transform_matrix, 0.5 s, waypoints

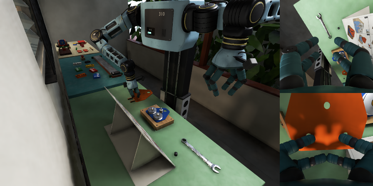R 219 -88 103, -14 6 -99, 39 92 0, 39, tips 19 -26 111, 19 29 113, -19 7 101, -19 -7 101. L 261 429 382, 0 0 -100, 79 -61 0, 30, tips 19 23 131, 19 -23 131, -19 -23 131, -19 23 131. Base. Camera 734 579 620, -56 -66 -50, -76 65 -2
right matrix: -0.911 0.388 -0.140 0.219 0.384 0.922 0.058 -0.088 0.151 -0.001 -0.989 0.103; gripper: 0.039; thumb: 0.019 -0.026 0.111; index: 0.019 0.029 0.113; middle: -0.019 0.007 0.101; ring: -0.019 -0.007 0.101
left matrix: 0.608 0.794 0.001 0.261 0.794 -0.608 0.003 0.429 0.003 -0.001 -1.000 0.382; gripper: 0.030; thumb: 0.019 0.023 0.131; index: 0.019 -0.023 0.131; middle: -0.019 -0.023 0.131; ring: -0.019 0.023 0.131
base: 0.000 0.000 0.000

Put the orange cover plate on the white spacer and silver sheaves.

right matrix: -0.957 0.216 -0.192 0.186 0.211 0.976 0.045 -0.037 0.197 0.003 -0.980 0.101; gripper: 0.025; thumb: 0.019 -0.010 0.101; index: 0.019 0.001 0.088; middle: -0.019 0.005 0.100; ring: -0.019 -0.005 0.100
left matrix: 0.608 0.794 0.002 0.261 0.794 -0.608 0.002 0.430 0.003 0.000 -1.000 0.382; ring: -0.019 0.022 0.131
base: 0.000 0.000 0.001
